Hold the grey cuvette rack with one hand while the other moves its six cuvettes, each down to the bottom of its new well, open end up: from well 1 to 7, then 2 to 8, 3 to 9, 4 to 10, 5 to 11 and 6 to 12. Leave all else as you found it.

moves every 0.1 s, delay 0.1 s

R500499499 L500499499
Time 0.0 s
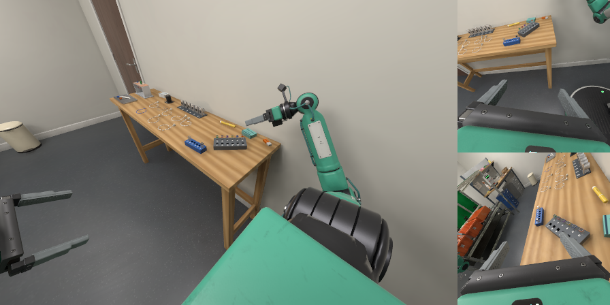C539 R523575397413545521540538583110e601619331 L415580297543559568564533431110e381624208

R500500500501499499500 L503500504
R499502503502497498500 L508501511499501499500
R497505508502495496500 L515502524499501497500
R495508513503494493500 L521503537498502496500
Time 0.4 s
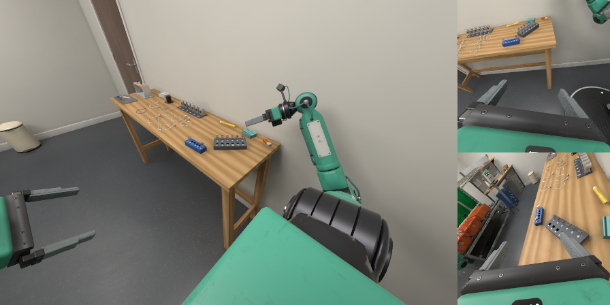C538 R523575398413546520539536585110e601618332 L417580299544560567564532430110e381624211

R495510516504493492500 L525505543498502495500
R495510516505492493500 L526506544498502495500
R495510515505492493500 L527506544498501495500
R494510515505492493500 L527506545498501496500
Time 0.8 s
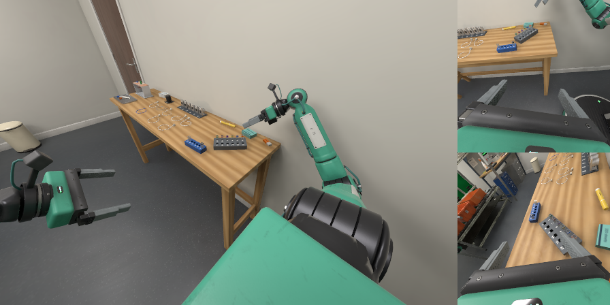C539 R520580406417555513532527591110e602611337 L428583319550558564564525427110e387623225

R494511515504492493500 L527507545498502496500
R495512515504493493500 L527508544498502495500
R495512515505493492500 L527509544498501495500
R494512514505492492500 L527510543498501495500
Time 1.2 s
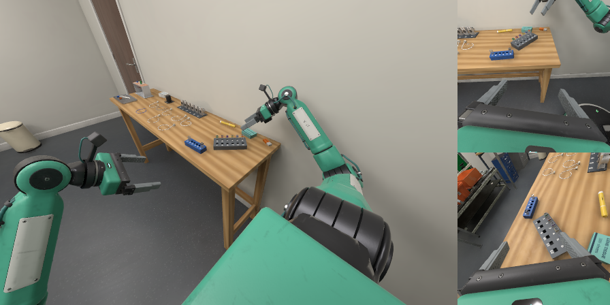C539 R517586413423563507523518596110e602603342 L440587339556557559563517424110e396621240

R494512513504492493500 L527511543498502495500
R495513513504493493500 L527513543498502495500
R495514513505493493500 L527516542498501496500
R495515512505492493500 L527518540498501496500
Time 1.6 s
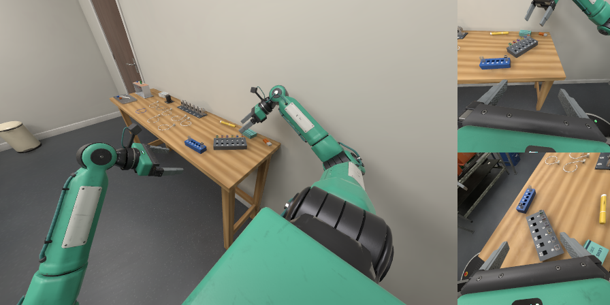C539 R515592419430571502513510599110e602593348 L452593358562556555561509422110e406618252

R495516510504492492500 L528520539498502495500e525489523
R495517508504493492500 L528523537498502495500e514483520
R495516506504494494500 L525526531498501496500e506482516
R496515504504495495500 L520527524499500497500e507487512
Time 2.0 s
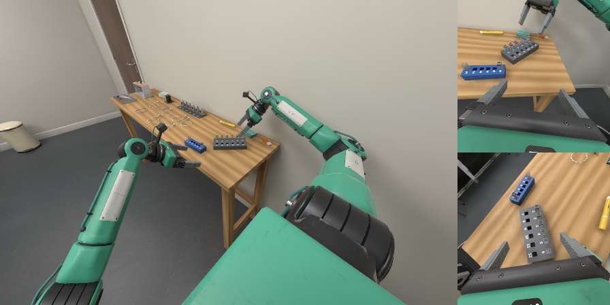C539 R512600424438579499502503600110e601583353 L464602375568553551559502419110e416612262

R497511501503496497500 L514523516500500498500e505491508
R498507499 L509516509e503494505
R499504498500500500500 L504509503e502497503
hold
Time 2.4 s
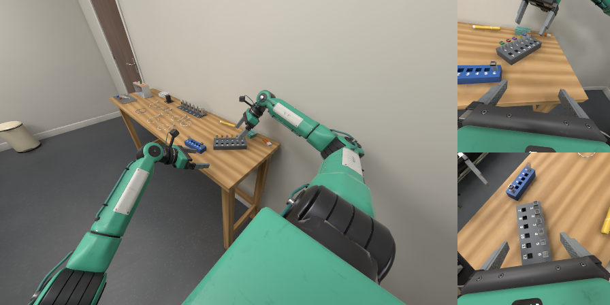C539 R511605425441581499497500600110e599582354 L470612382569552550559500419110e417608265

L500500499
hold
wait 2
L500498498
R501497497 L500497497
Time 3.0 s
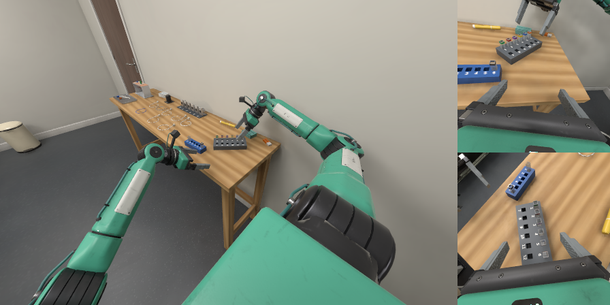C539 R511605425441581499498500600110e599583354 L470612382569552550559500419110e417608265

R501497496
hold
hold
hold
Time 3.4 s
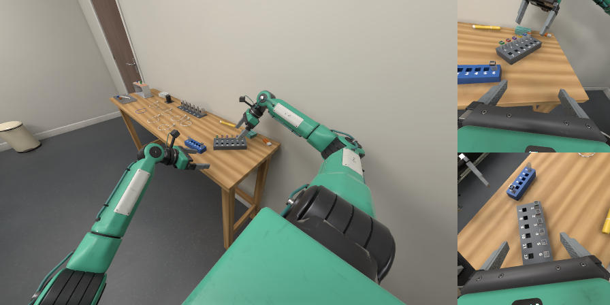C539 R511605425441581499498500600110e599582354 L470612382569552551559500419110e417609265

R493508497
R485518496501499500500
R482527496
R484531497501499500483
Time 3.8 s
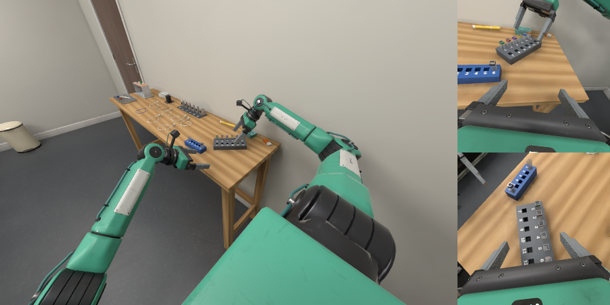C539 R507610424441581499497499600110e598585355 L470612382569552551559500419110e417609265

R489526498
R494517498
R498507498500500500500
hold
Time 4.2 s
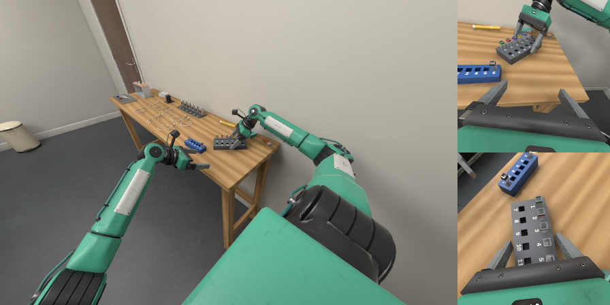C539 R502621424441581498496499600093e595590354 L470612382569552551559500419110e417609265

hold
R500499499500500500460
R500499499500500500460
R500499498500500500460
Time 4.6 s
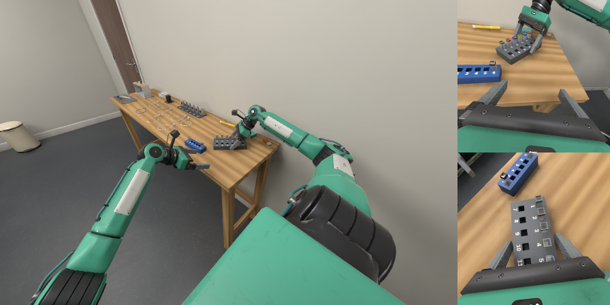C539 R502621424441581498496499600092e595591355 L470612382569552551559500419110e417609265

R501498498500500500490
R501498498500500500490
R500498499500500500490
R500498498
R502496494500497500500
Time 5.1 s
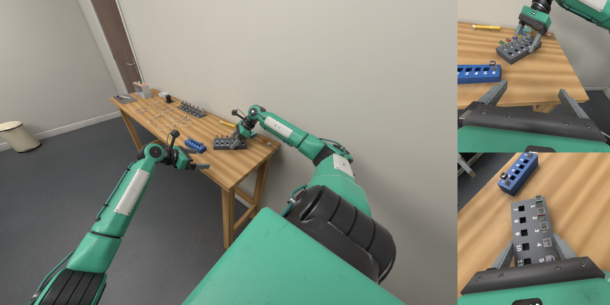C539 R502621424441581498496499600080e595591355 L470612382569552551559500419110e417609265

R505494488500494500500
R507493480501490500500
R507494473501486500500
R504495471500483501500
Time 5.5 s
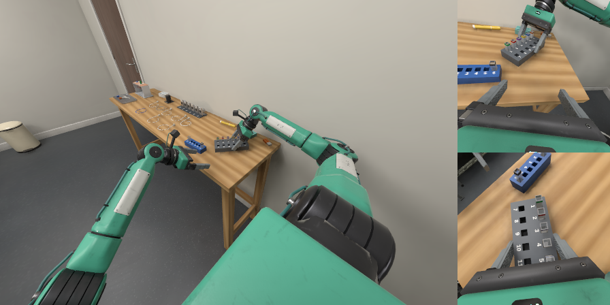C539 R504620418442581492485499599080e597589353 L470612382569552550559500419110e417609265

R499496473499482501500
R493498475499482500500
R488498476500483500500
R484499479500484501500
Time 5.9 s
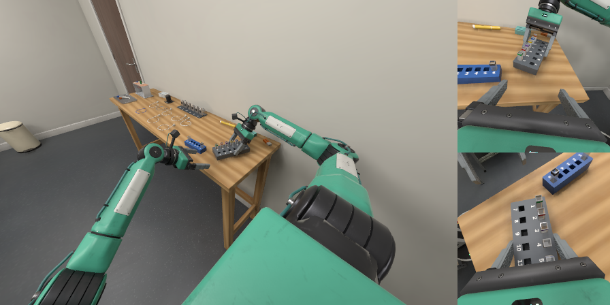C539 R503619407446581477459499591080e597589353 L470612382569552550559500419110e417609265

R482500482500485501500 L500498498
R485502488500488500500
R489502492500493500500
R495501496500497501500
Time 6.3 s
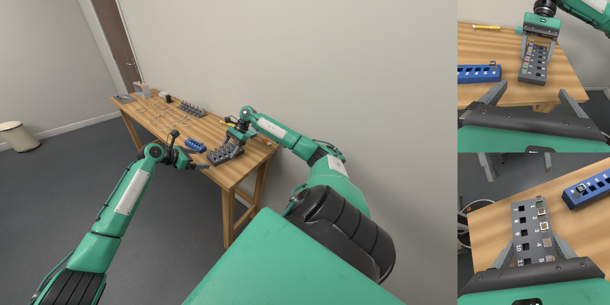C539 R496621401452581467442499582080e591593356 L470612382569552551559500419110e417609265

hold
hold
hold
Le496495502
Le485486501
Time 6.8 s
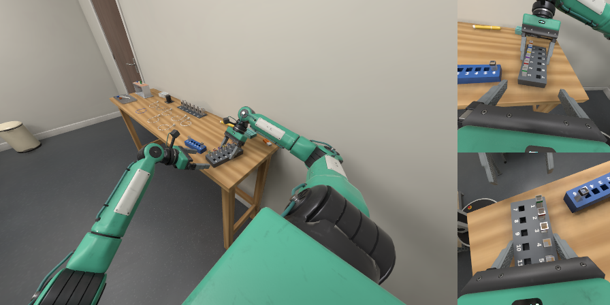C539 R496621401452581466441499581080e589594357 L470612382569552551559500419110e417609265

R499499498 Le478478501
L500499498e478475502
Le480475502
R500499499 Le483473503
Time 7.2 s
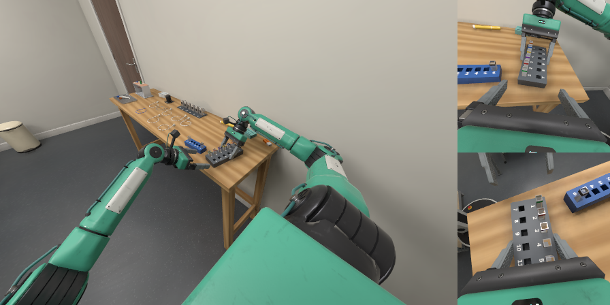C539 R495621401452581466441499581080e589594357 L470612382569552551559501419110e409601265

R500499499500500501531 Le486473503
Le491479503
hold
Le500495502
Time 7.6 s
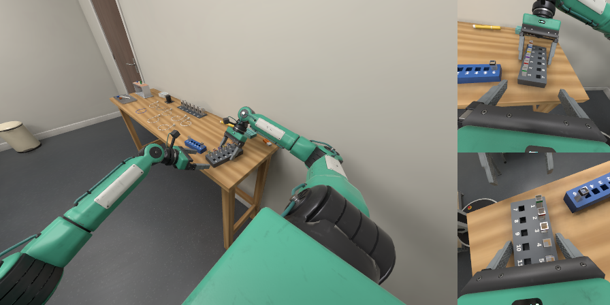C539 R495621401452581466441499581092e589594357 L470612382569552551559501419110e402590266

R500498498500500500500
L499499499500500500500
R500498499
R500491499500503500500
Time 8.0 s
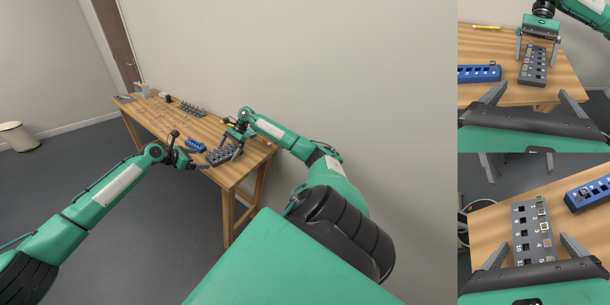C539 R495621401452581466441499581110e589594357 L470612382569552551559501419110e401589266

R499481500499508501500 L501498498
R498473500499513502500
R497470499499517503500e512491496
R496472497499518504500 L504504503
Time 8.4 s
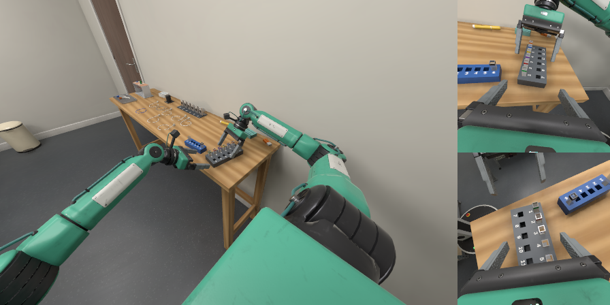C539 R495614401447580470450499587110e592591357 L470612382569552551559500419110e401589266

R495478496498518504500 L510510508
R495484495498519504500 L517515513499500500500
R494490494499519504485 L519517515499499500483
R493494492500518504500 L517514511
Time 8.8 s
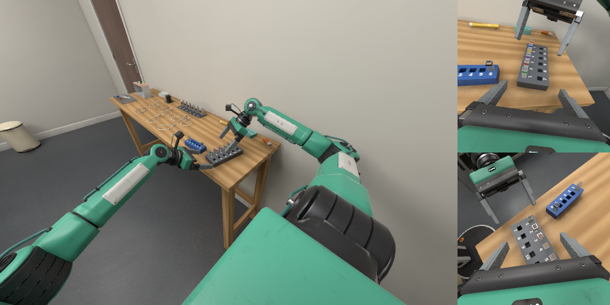C539 R493605400437576485476500597110e599587353 L474616386569552550559500419110e407590269

R492496491500518504478e508513488 L511509507
R492498490500519504500e505516488 L505504503
R492498490500519504485e505514489 L502501500500500500460
R492499490501519503500e504512491 L500499498500500500460
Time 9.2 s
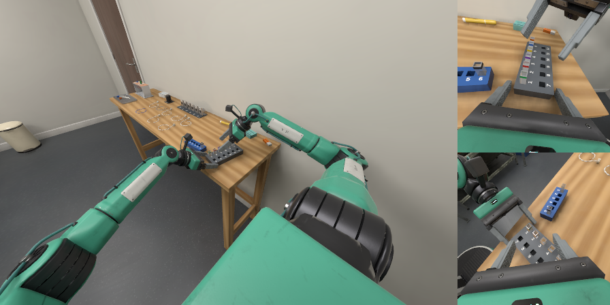C539 R489604397431572503504500600080e603591348 L479621390569552550559499420093e415592272

R491499490501518503484e502510493 L500499498500500500490
R492499490501518504500 L500499498500500500490
R493500489501519504485 L500499498500500500490
R493500490502519503500
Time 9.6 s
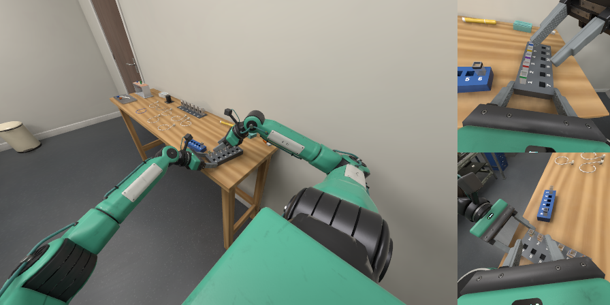C539 R486604393430568523531500595049e604596344 L479621390569552550559499420080e415592272

R493501491502518503485
R495501492502518503500
R496500493502519503500
R497500494503519503500
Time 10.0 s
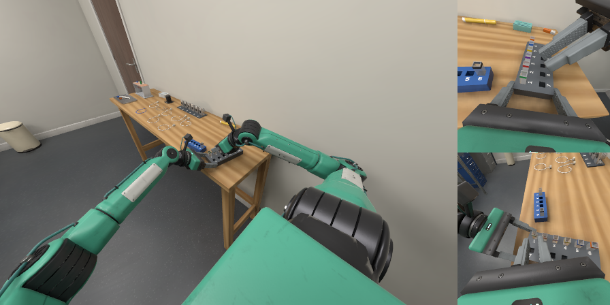C539 R483605390437564543556500583019e603600343 L479621390569552550559499420080e415592272

R498500495503519503500
R499500497502516502500
R499499498502513502500
R500499498502508501500
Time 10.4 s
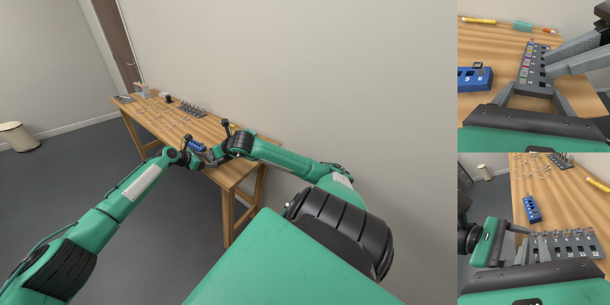C539 R482605388448560561576500565019e596607345 L479621390569552550559499420080e415592272

hold
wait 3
R500499499
R500500500
hold
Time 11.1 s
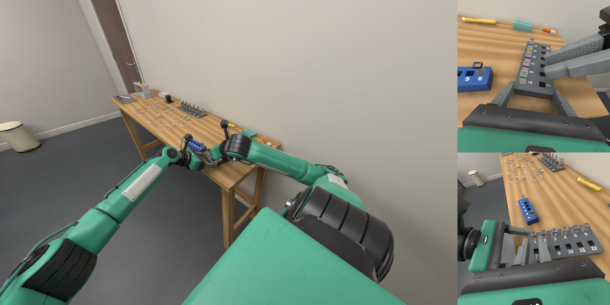C539 R482605388452558566581500559019e594610345 L479621390569552550559499420080e415592272

hold
hold
R496502502
R493505506
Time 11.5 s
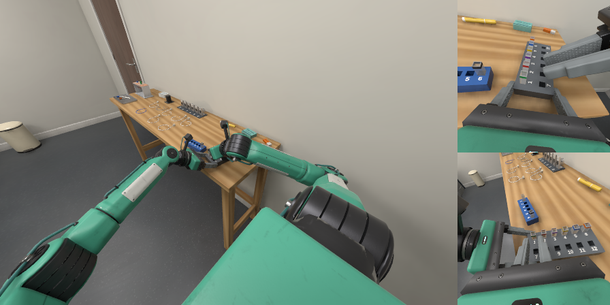C539 R482605389452558566581500559019e594610345 L479621390569552550559499420080e415592273

R491509509
R490511511
R491512511
R492511509
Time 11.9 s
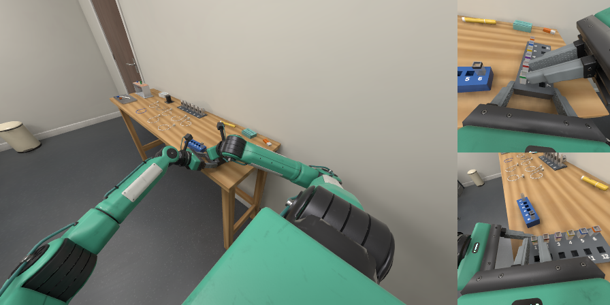C539 R478610393452558566581500559019e590612346 L479621390569553550559499420080e415592272

R495509506
R497505503
hold
hold
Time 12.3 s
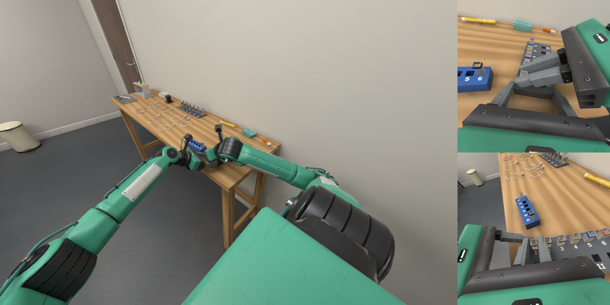C539 R476614396452558566581500559019e588615345 L479621390569553550559499419080e415592272

R500499499500500500482
hold
hold
hold
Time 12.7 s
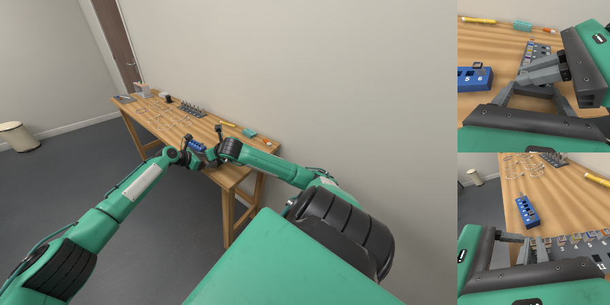C539 R476614396452558566581500559012e588615345 L479621390569553550559499420080e415592273

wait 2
R500498499
R500492499
R500485499
R500482498
R501484497e499492508
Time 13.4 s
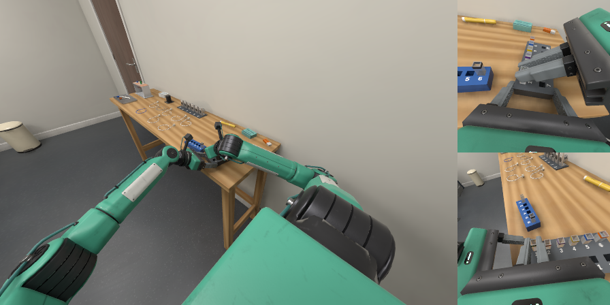C539 R476610396452558566581500559012e587614347 L479621390569553550559499420080e415592273

R506489489
R512494482
R514498480
R512501484
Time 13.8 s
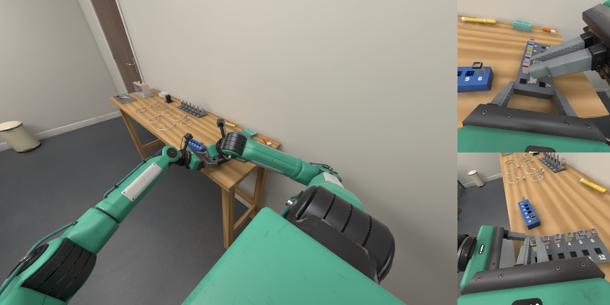C539 R479606391452558566581500559012e590610347 L479621390569553550559499419080e415592273

R506503490
R502503496
hold
hold
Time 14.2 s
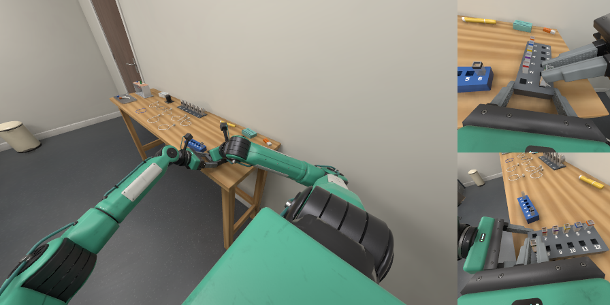C539 R482607388452558565581500559012e594610344 L479621390569553550559499419080e415592273

hold
R500500499
R500502499
R500503498
R500504498
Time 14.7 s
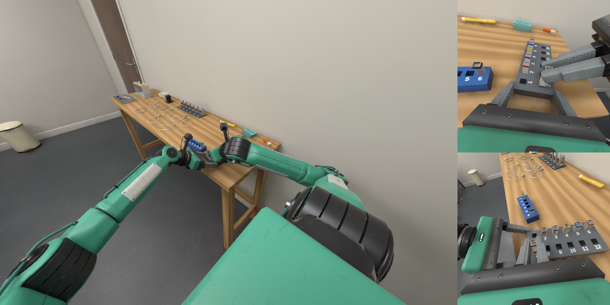C539 R482608388452558565581500559012e594611344 L479621390569553550559499419080e415592273

R500504499
R500505499
R500504499
R500504499
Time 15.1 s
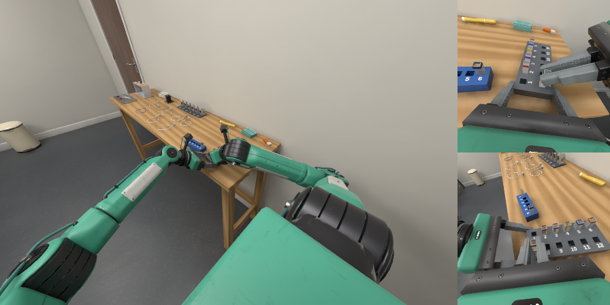C539 R482610388452558565581500559012e594612343 L479621390569553550559499420080e415592273

R500504499
R500504498
R500504498
R500504499
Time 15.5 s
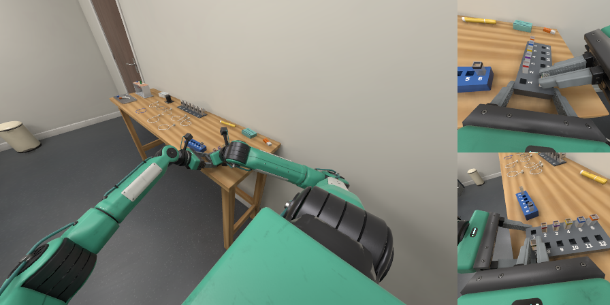C539 R482613388452558565581500559012e595613342 L479621390569553550559499420080e415592273

R500503499
hold
hold
R500501499
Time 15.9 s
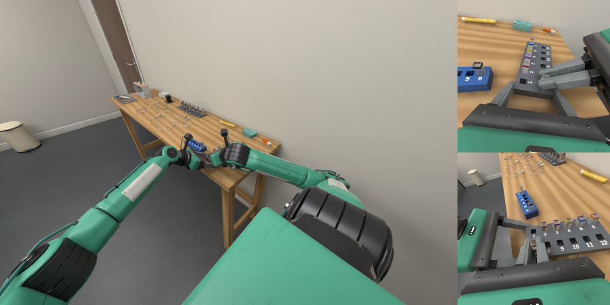C539 R482613388452558566581500559012e595613341 L479621390569553550559499420080e415592273

R500500499499500499510
R500499499499500499507
R500497499500500500500
R500493499
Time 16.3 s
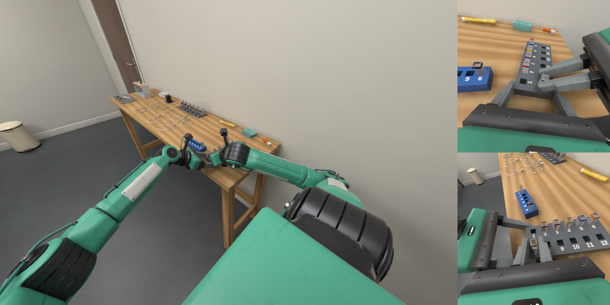C539 R482613388452559565581500559019e595613342 L479621390569553550559499420080e415592273

R500488499
R501484499
R502483500
R506487503
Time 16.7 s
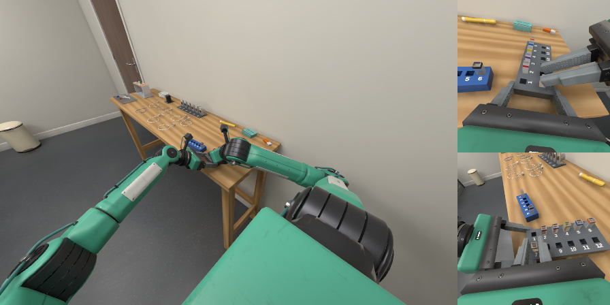C539 R482609388452559565581500559019e594611343 L479621390569553550559499420080e415592273

R511493507
R512498508e513491495
R511500506
R507501503
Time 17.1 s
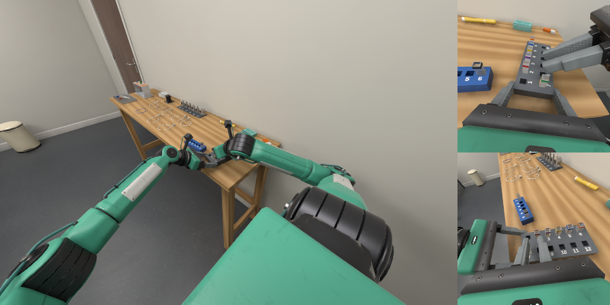C539 R486607391452559565580500559019e598608343 L479621390569553550559499419080e415592273

R503501501
hold
R500500499
hold
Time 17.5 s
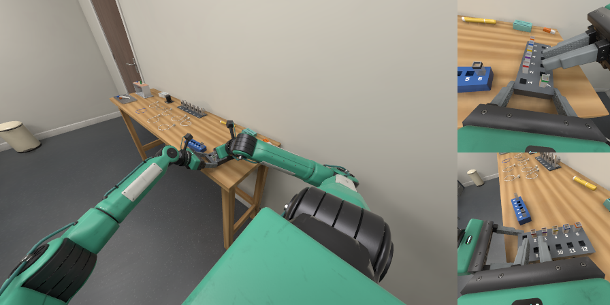C539 R487607392452559565580500559019e600608341 L479621390569553550559499419080e415592273

R500499499
R499499500
R496502504
R492505510
